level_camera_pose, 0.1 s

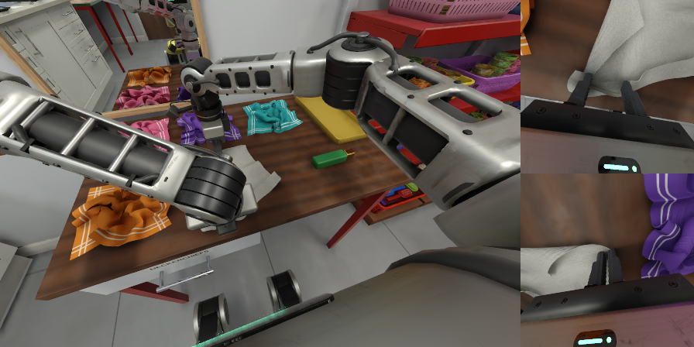R -126 357 385, 0 100 -1, -32 0 95, 6. L -75 354 179, -11 93 34, 95 0 31, 50. Base. Head -17 50. Camera 1101, 0 77 64, 100 0 0
R469589346500600499468500595006 L481588295489593534595500531050 B500500500 E500500

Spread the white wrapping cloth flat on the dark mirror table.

R469590347500600500469500595008 L481589294489594533595500531050
